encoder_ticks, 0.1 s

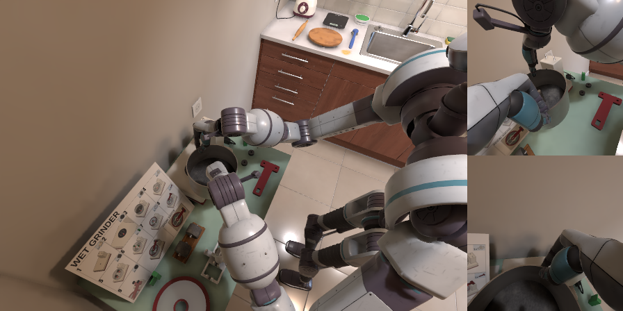R joints 43 11 -37 111 -4 -107 74, 680 -13 258, 15 20 -97, 80 -59 0, 0, tips 22 50 153, 25 66 154, 9 56 79. L joints 30 35 -21 126 55 -84 14, 525 103 252, -16 -20 -97, -81 58 1, 0, tips 21 -48 153, 25 -63 155, 9 -56 79. Torso joints 550. Base. Camera 384 512 1030, 16 -56 -81, -94 -34 4
2537,2172,1625,3315,1998,831,2892,0,22,50,153,25,66,154,9,56,79,2385,2448,1809,3484,2674,1091,2210,0,21,-48,153,25,-63,155,9,-56,79,550,0,0,2048

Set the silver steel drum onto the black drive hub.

2570,2188,1635,3274,2033,860,2889,0,26,82,137,31,37,138,9,56,79,2435,2418,1785,3434,2667,1083,2203,0,25,-80,138,32,-29,136,9,-56,79,551,0,0,2048
